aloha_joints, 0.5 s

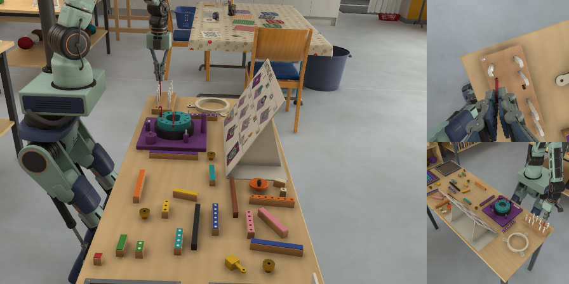R joints -43 23 9 120 -6 38 -31, 291 318 116, 0 0 -100, 100 -6 0, 4. Torso joints 356. Base. Camera 488 -1375 686, 2 89 -46, 100 0 4
[-0.754, 0.395, 0.154, 2.087, -0.102, 0.665, -0.534, 0.03, 0.356, 0.000, 0.000, 0.000]

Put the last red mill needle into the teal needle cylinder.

[-0.803, 0.210, 0.001, 2.087, 0.001, 0.846, 0.125, 0.00, 0.356, 0.000, 0.000, 0.000]
